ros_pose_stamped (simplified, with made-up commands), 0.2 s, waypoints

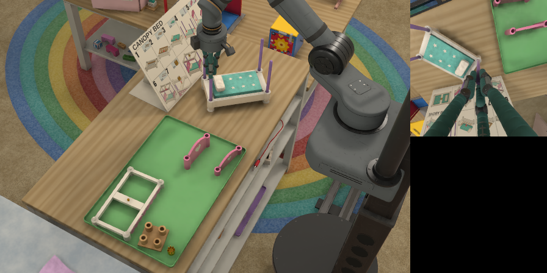R 599 -95 204, 1 0 -100, -43 91 0, 10. Base. Camera -32 1059 1496, 31 -54 -78, -87 -49 -1
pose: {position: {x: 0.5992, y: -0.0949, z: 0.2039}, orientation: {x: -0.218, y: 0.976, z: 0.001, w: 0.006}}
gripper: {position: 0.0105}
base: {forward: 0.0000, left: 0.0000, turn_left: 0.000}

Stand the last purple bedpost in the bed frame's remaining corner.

pose: {position: {x: 0.5988, y: -0.0951, z: 0.2019}, orientation: {x: -0.218, y: 0.976, z: 0.003, w: 0.002}}
gripper: {position: 0.0002}
